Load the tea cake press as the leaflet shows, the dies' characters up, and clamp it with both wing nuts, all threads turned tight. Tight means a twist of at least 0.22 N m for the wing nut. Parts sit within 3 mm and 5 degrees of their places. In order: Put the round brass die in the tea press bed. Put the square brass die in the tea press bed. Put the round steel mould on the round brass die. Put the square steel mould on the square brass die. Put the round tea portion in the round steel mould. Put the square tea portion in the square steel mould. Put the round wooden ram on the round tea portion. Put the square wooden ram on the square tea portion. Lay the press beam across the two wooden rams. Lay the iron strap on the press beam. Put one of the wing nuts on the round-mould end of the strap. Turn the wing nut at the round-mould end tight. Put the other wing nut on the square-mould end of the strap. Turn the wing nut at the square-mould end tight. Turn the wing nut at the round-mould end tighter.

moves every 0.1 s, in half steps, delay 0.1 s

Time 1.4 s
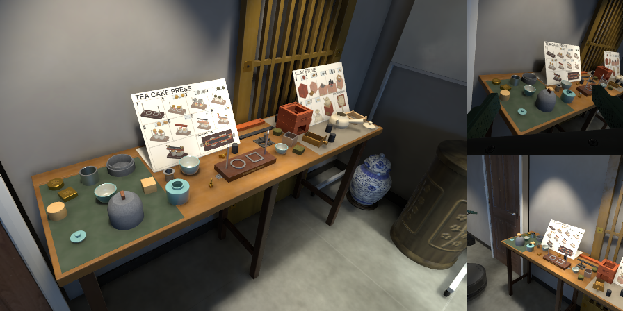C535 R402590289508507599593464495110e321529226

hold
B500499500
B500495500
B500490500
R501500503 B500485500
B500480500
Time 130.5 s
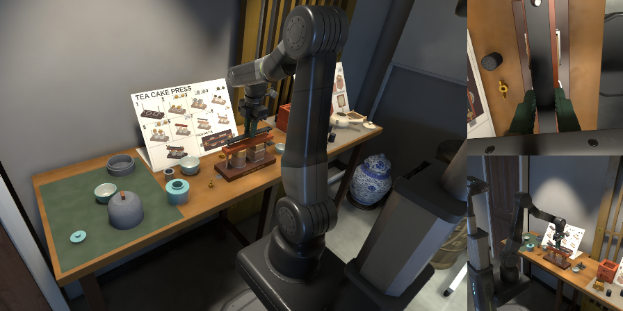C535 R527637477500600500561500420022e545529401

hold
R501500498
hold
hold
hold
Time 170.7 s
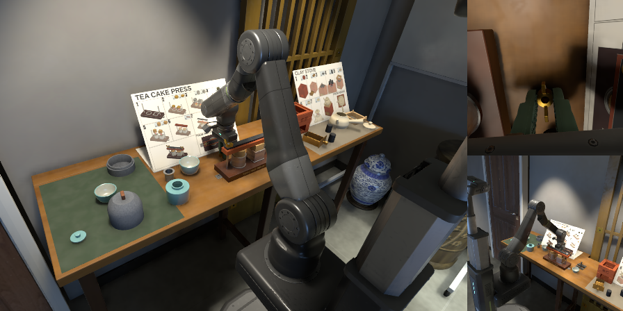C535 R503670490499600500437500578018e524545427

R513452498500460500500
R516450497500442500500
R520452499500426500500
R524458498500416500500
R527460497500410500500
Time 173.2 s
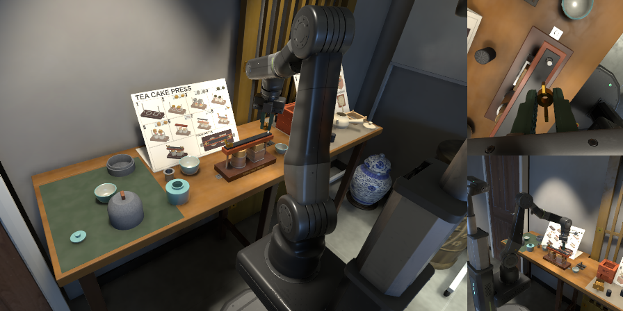C535 R544632484500600500598500482018e550529402

R515498495500472500500
R507498498
R503498499500496500500
hold
hold
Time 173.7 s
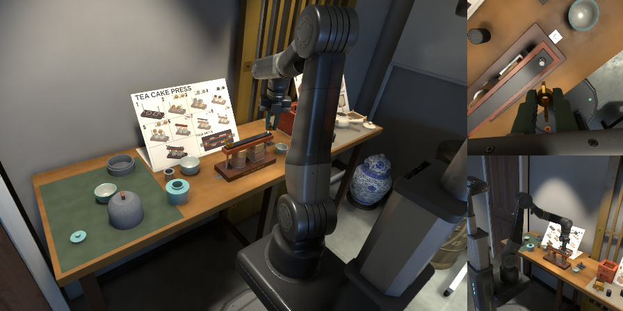C535 R547631483500600500600500501018e551529402

hold
hold
R499500497
hold
R499498497
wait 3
R500502506
R498504516
R499508532
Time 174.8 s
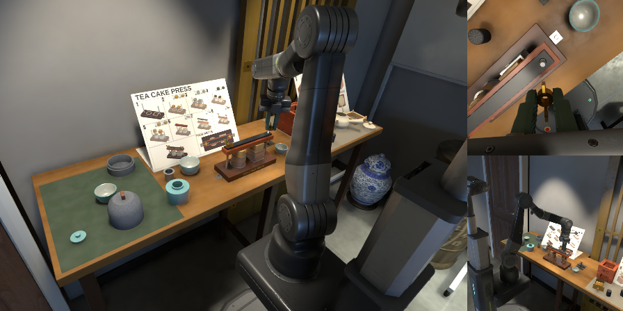C535 R547632485500600500600500501018e550530403

R499512538
R499516532
R500518519
R502518507
R502518501
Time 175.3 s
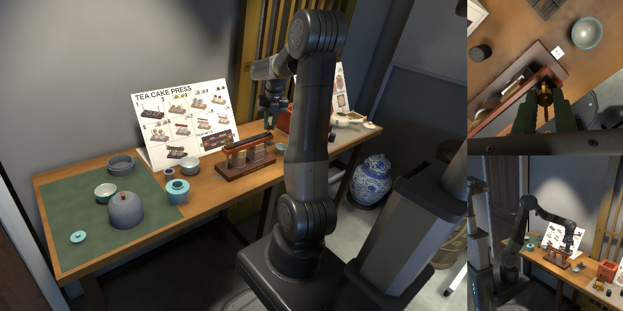C535 R547636492500600500600500501018e549532411

R501514498
R499510497
hold
hold
R499500497500550500500
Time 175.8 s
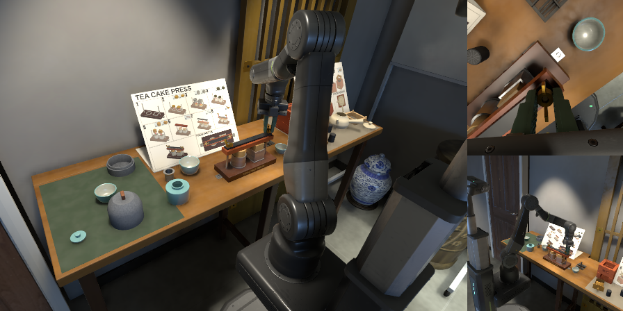C535 R547639492500600500600500501018e549533412

R499500497500600500500
R499500497500620500500
R499500497500622500500
R499500497500622500500
R499500497500622500500
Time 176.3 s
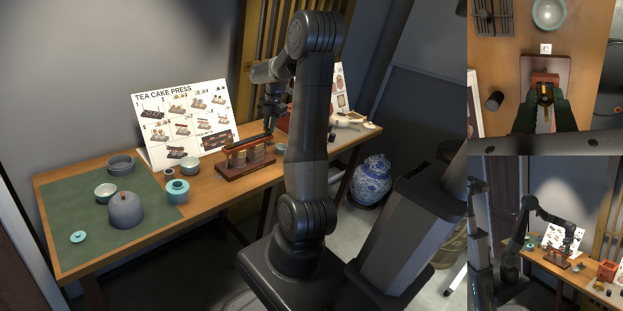C535 R547639492500600500553500415018e549533412

R499500497500622500500
R501500498500622500500
R501500498500622500500
R501500498500622500500
R501500498500622500500
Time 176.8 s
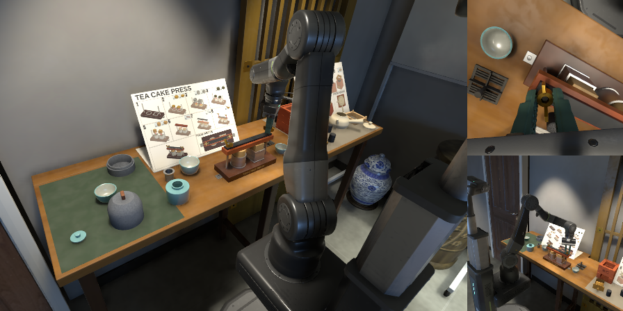C535 R547639492500600500446500416018e549533412

R501500498500624500500
R499500497500624500500
R499500497500622500500
R499500497500622500500
R501500498500622500500
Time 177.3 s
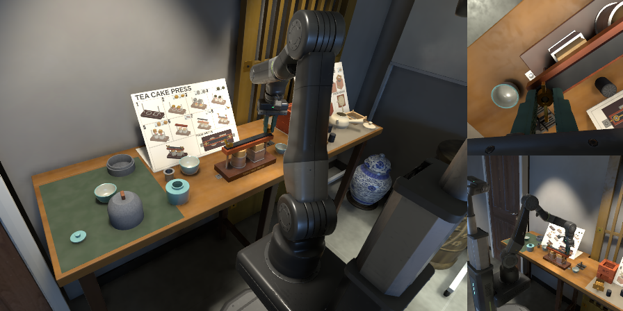C535 R547639492500600500401500512018e549533412

R501500498500622500500
R501500498500622500500
R501500498500622500500
R499498497500622500500
R499498497500622500500
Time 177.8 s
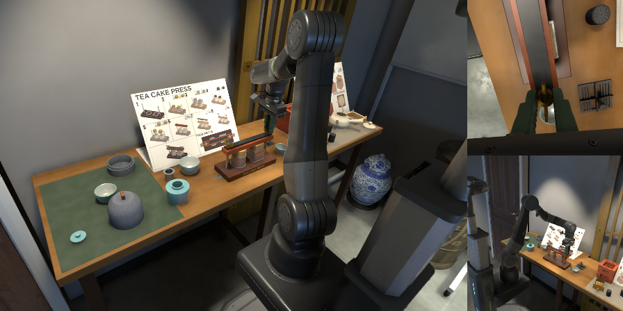C535 R547639492500600500468500595018e549533412

R499498497500622500500
R499498497500622500500
R499498497500622500500
R499498497500622500500
R499498497500614500536
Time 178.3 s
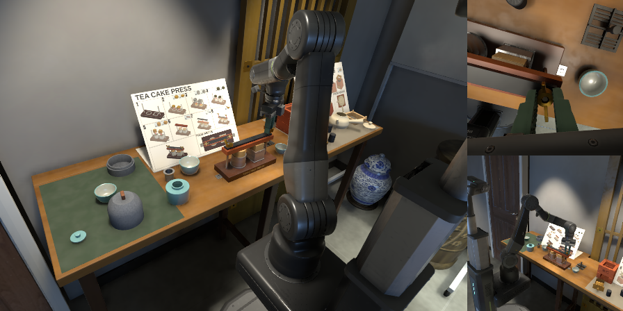C535 R547639492500600500571500570018e549533412

R499498497500574500500
hold
hold
R501498498500500500500
hold
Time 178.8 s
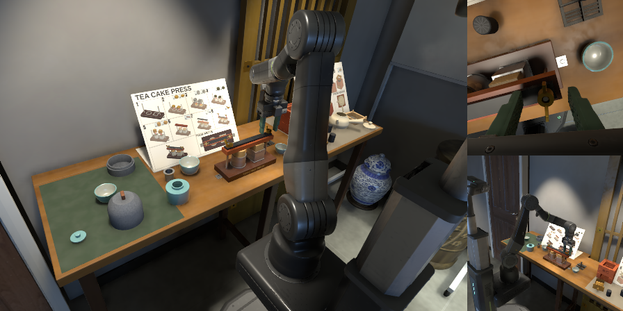C535 R547639492500600500590500544054e549533412

R501500498
hold
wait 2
R501498498502450501500
R501498498502400501500
R499498497500380500500
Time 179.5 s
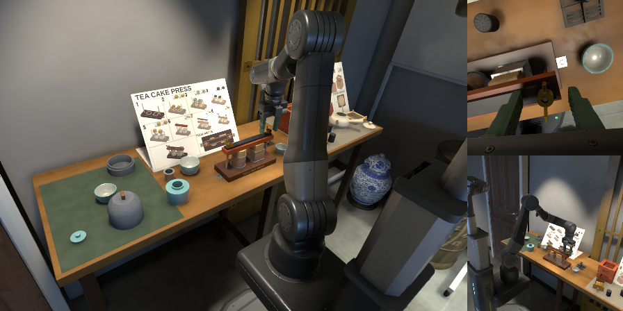C535 R547639492500600501577500564054e549533412

R499500497500378500500
R499500497500378500500
R501498498500378500500
R500498500500378500500
R501498498500378500500
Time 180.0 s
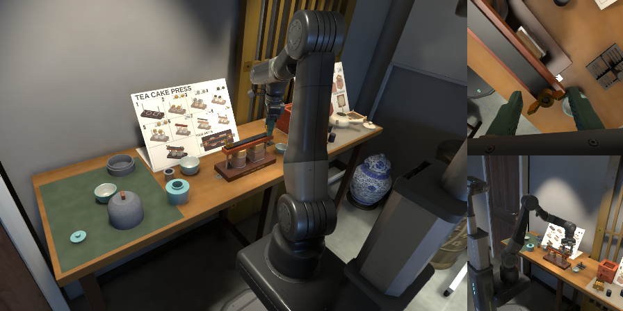C535 R547639492500600500476500597054e549533412

R499500497500378500500
R499498497500378500500
R501498498500378500500
R501498498500376500500
R501500498500376500500
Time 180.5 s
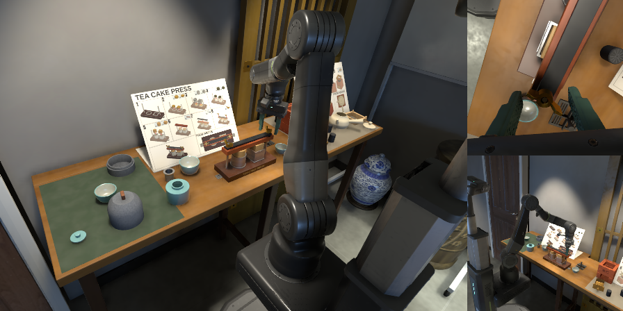C535 R547639492500600500402500520054e549533413

R499500497500378500500
R501498498500378500500
R501498498500378500500
R501498498500378500500
R499500497500378500500
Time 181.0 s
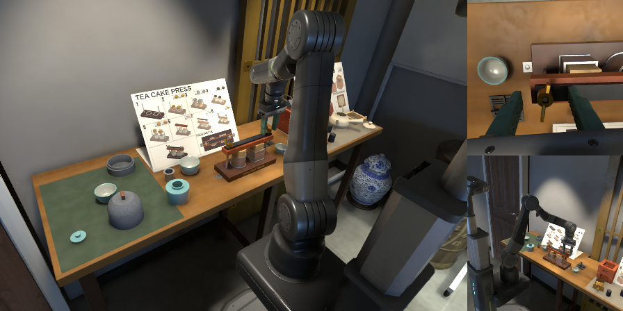C535 R547639492500600499440499420054e549533413

R499500497500378500500
R501500498500378500500
R500498500502378501500
R500498500502378501500
R499498497500378500500
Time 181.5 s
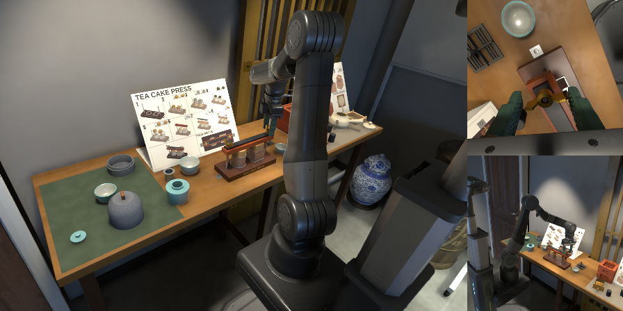C535 R547639492500600500546500411054e548533413

R499498497500378500460
R501498498500378500460
R501498498500386500460
R501500498500428500500
R499500497500472500500
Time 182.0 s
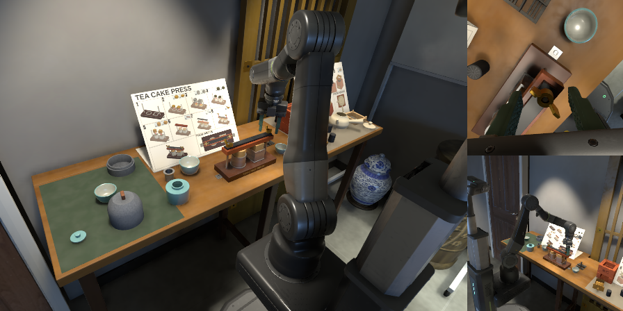C535 R547639492500600500600500497046e548533413

R501498498500496500465
R499498497
hold
hold
hold
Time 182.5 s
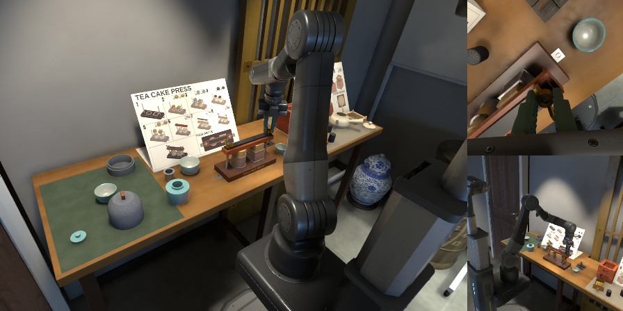C535 R547639492501600500600499501017e548533413

R499498497500508500500
R499498497500550500500
R499498497500596500500
R499498497500618500500
R499498497500622500500
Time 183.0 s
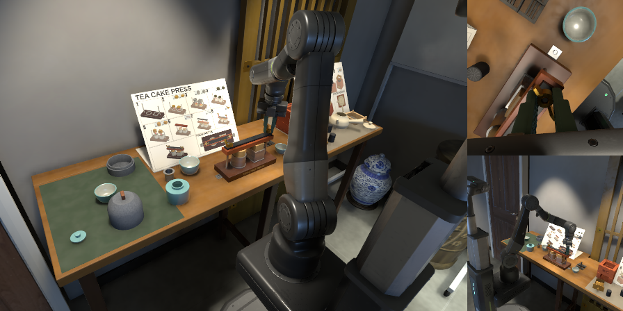C535 R547639492500600500590499456017e548533413

R499498497500622500500
R499498497500622500500
R499498497500622500500
R499498497500622500500
R499498497500622500500
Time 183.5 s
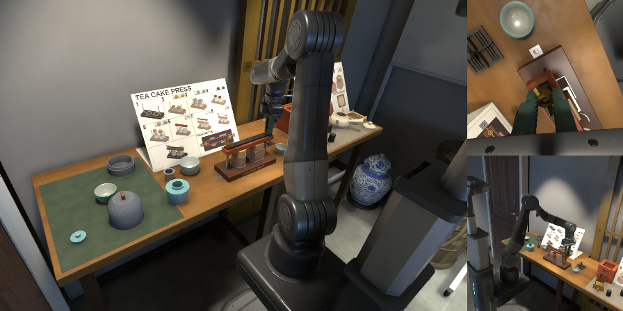C535 R547639492500600500500500400017e549533413

R499498497500622500500
R499498497500622500500
R499498497500624500500
R499498497500624500500
R499498497500622500500
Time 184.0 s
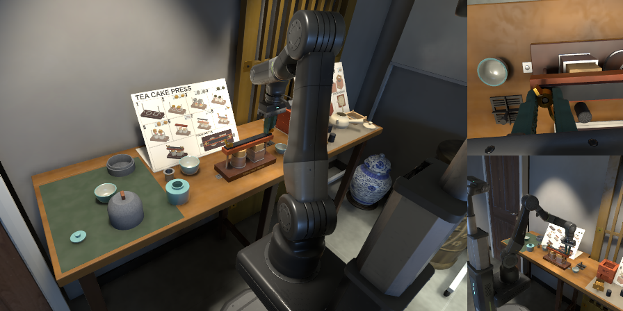C535 R547639492500600500410500457017e549533413

R499498497500622500500
R499498497500622500500
R499498497500622500500
R499498497500622500500
R499498497500622500500
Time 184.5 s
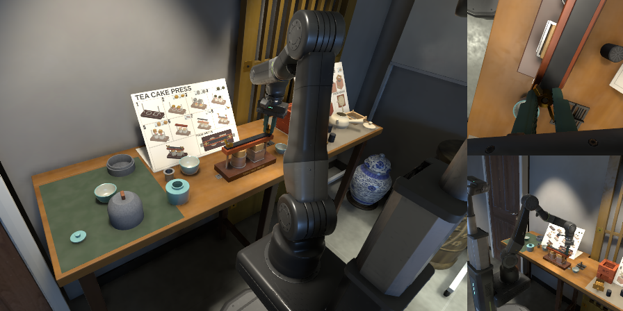C535 R547639492500600500422500563017e549533412

R499498497500622500500
R501498498500624500500
R501498498500624500500
R501498498500622500500
R499498497500622500500
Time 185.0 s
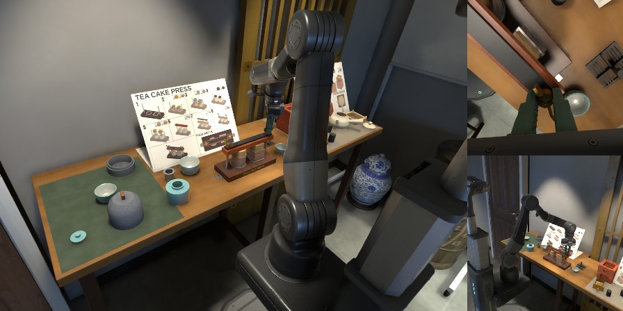C535 R547639492500600500523500597017e548533413

R499498497500622500500
R499498497500614500537
R499498497500572500500
R499498497500528500500
hold
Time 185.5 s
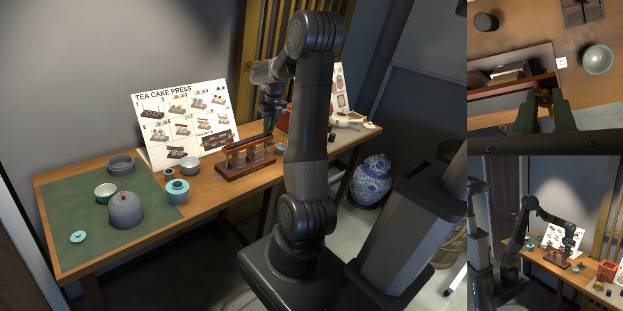C535 R547640492500600500590500544017e548533413

hold
hold
hold
hold
R501498498500450500500
R501498498500400500500
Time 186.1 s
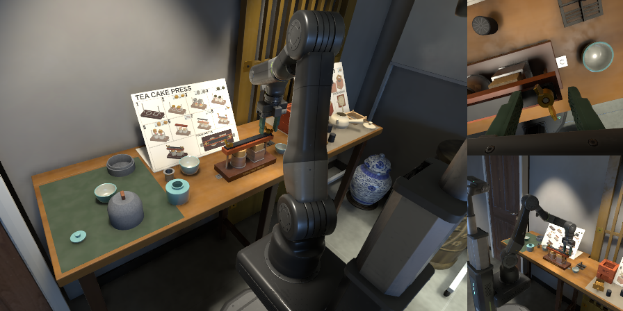C535 R547639492500600500588500547054e548533413

R501500498500380500500
R501500498500378500500
R501498498499378502500
R499498497499378502500
R499498497500378500500
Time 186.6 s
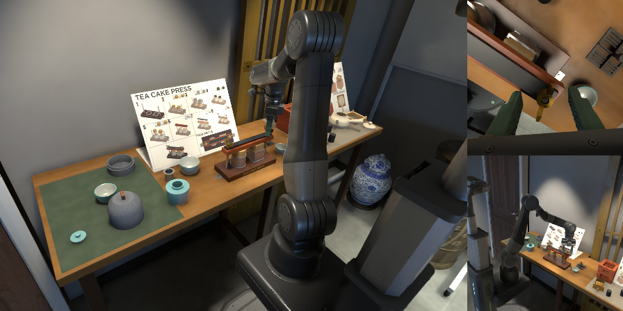C535 R547639492500600500498500600054e549533413

R499500497500378500500
R501498498500378500500
R501498498500378500500
R501498498500376500500
R501500498500376500500
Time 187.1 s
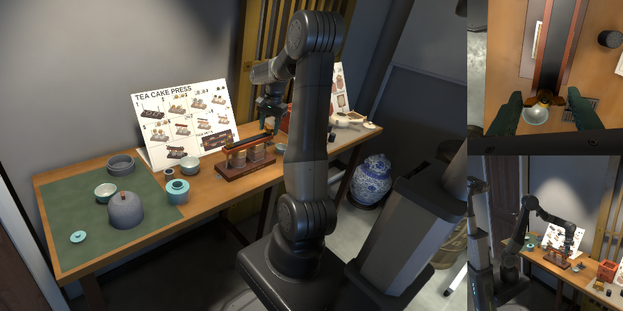C535 R547639492500600500409500542054e549533413

R501500498500378500500
R499498497500378500500
R499498497500378500500
R501498498500378500500
R501500498500378500500
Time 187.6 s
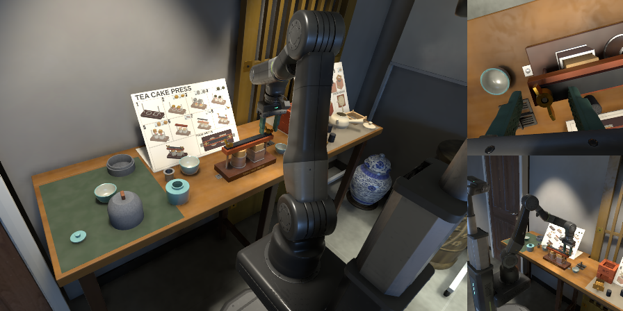C535 R547639492500600500423500436054e548533413

R501498498500378500500
R499498497500378500500
R499498497500378500500
R501500498500378500500
R501500498500378500500
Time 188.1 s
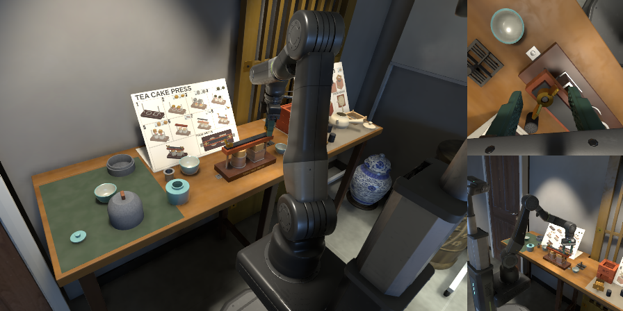C535 R547639492500600499525499403054e548533413

R501498498500378500500
R499498497502378501460
R501498498502378501460
R501498498500386500460
R500498500500428500500
